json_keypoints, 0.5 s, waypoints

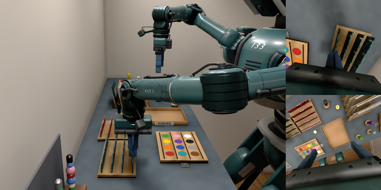R 400 -195 241, -1 -1 -100, -17 -98 1, 110. L 504 144 38, 0 0 -100, 100 2 0, 2. Base. Camera 495 853 466, -2 -95 -32, -100 2 2
{"right": {"points": [401.1, -193.8, 361.2, 411.7, -130.8, 240.6, 389.1, -258.9, 241.9]}, "left": {"points": [503.8, 143.9, 158.3, 515.1, 143.7, 38.3, 493.0, 143.4, 38.3]}, "base": [0.0, 0.0, 0.000]}

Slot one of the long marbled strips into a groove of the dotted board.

{"right": {"points": [401.2, -193.8, 361.9, 411.8, -130.8, 241.3, 389.3, -258.8, 242.5]}, "left": {"points": [439.2, 99.9, 201.6, 449.2, 99.8, 81.6, 429.2, 99.6, 81.6]}, "base": [-0.1, -0.2, 0.000]}
